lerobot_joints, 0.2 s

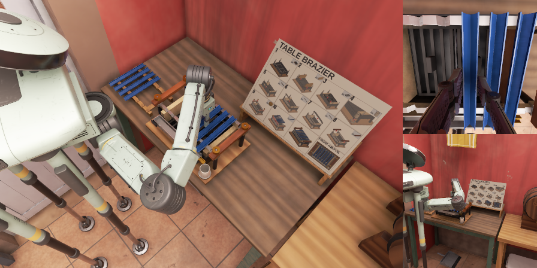R joints 81 100 -67 129 110 -97 37, 572 -77 152, 8 2 -100, 27 -96 0, 25. Torso joints 619. Base. Camera 281 -622 1022, 25 48 -84, 89 -46 0
{"j1.pos": 80.6, "j2.pos": 100.1, "j3.pos": -66.7, "j4.pos": 129.0, "j5.pos": 110.1, "j6.pos": -97.4, "j7.pos": 36.5, "grip.pos": 20, "t1.pos": 618.8, "forward.pos": 0.0, "left.pos": 0.0, "turn_left.pos": 0.0}

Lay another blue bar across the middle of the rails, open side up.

{"j1.pos": 80.3, "j2.pos": 101.2, "j3.pos": -64.6, "j4.pos": 127.8, "j5.pos": 112.1, "j6.pos": -98.7, "j7.pos": 36.5, "grip.pos": 30, "t1.pos": 618.8, "forward.pos": 0.0, "left.pos": -0.2, "turn_left.pos": 0.0}
